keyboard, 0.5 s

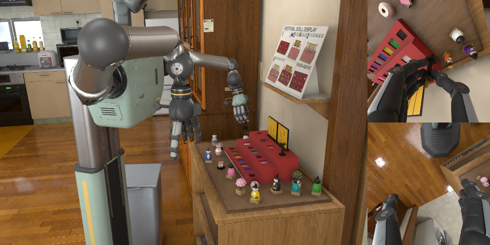R -15 358 902, 0 100 0, 36 0 93, 126, tips 0 -75 145, 23 74 147, 0 74 147, -23 74 147. L 319 542 1716, 23 95 -22, 59 4 80, 9, tips 0 14 145, 23 -11 146, 0 -13 147, -23 -9 146. Base. Camera 727, -1 30 95, 100 4 0

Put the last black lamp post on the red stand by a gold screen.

L> d45 r10 s63 i5 q2 l11 x9 index 0 1 0 middle 0 0 -1 ring 0 2 -1
